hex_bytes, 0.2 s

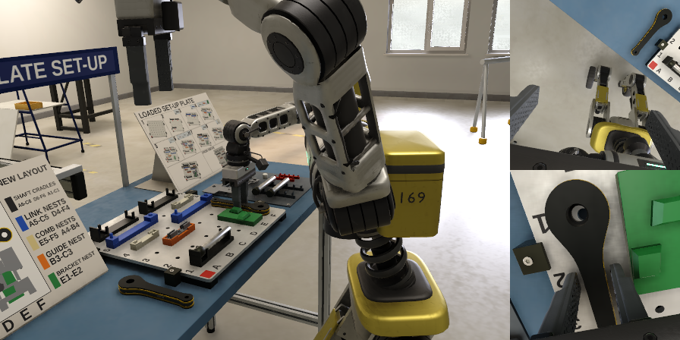R -59 501 1217, 0 100 0, -44 0 -90, 32. L -143 90 649, 0 100 0, 6 0 100, 110. Base. Camera 1403, -1 31 95, 100 4 0

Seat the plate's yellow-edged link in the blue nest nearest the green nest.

7F780780D800800800E8C800800800800800800000800800800
